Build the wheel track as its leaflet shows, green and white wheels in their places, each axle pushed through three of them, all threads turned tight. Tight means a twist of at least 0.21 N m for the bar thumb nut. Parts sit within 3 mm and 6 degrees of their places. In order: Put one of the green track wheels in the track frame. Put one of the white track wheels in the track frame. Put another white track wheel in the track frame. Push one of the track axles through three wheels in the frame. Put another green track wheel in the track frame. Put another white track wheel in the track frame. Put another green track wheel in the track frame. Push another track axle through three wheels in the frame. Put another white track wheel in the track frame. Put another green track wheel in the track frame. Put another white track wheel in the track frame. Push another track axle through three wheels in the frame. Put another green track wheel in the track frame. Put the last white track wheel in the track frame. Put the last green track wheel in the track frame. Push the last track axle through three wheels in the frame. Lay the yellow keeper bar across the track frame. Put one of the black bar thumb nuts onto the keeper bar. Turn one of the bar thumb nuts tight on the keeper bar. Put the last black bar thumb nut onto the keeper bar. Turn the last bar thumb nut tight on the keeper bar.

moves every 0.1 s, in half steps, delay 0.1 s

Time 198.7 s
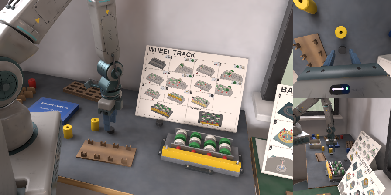C530 R478656460500600500531500595046e463511444

R500526500
R499514498
R500506500
hold
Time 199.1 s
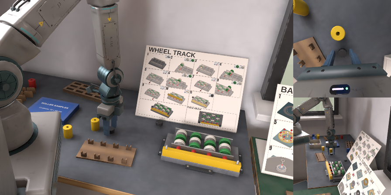C530 R478661460500600500537500593046e465516447

R500500500500500500471
hold
hold
hold
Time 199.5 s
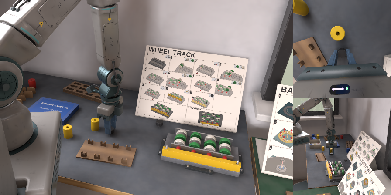C530 R478661460500600500537500593028e466516447

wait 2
R500486500
R500466500
R500434500
R504412495e451432462
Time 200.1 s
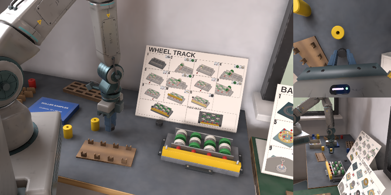C530 R478656460500600500537500593028e464513446

R529420482500496500500e470440455
R555446464498490501500
R581472448498486501500
R596488438500486500500
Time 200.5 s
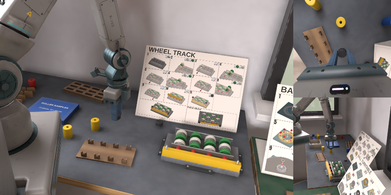C530 R486641455500600500533500595028e459501436

R600494434500486500500
R602496433500484500500
R603494434499484498500
R601494435499484498500
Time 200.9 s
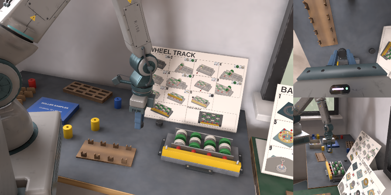C530 R507640441500600500522500598028e472502424

R600494434500484500500
R593496438500486500500
R560498460502492499500
hold
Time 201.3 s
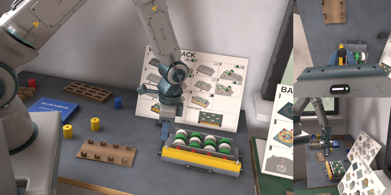C530 R527639428499600500511500599028e483505413

R500498500499498498500
hold
hold
R500500500
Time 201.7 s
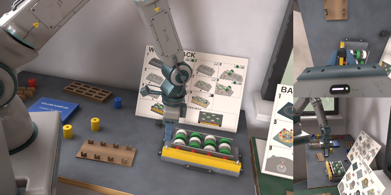C530 R528639427500600500510500599028e484506411

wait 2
R500512500
R501522502
R501528502
R500526500
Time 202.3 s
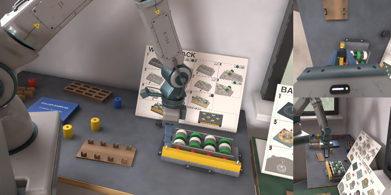C530 R528641427500600500510500599028e486507412

R500524500
R500520500
R500518500
R500514500
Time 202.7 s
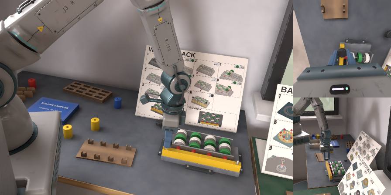C530 R528646427500600500510500599028e488511413

R500510500
R500504500
hold
hold
R500504500500546500500
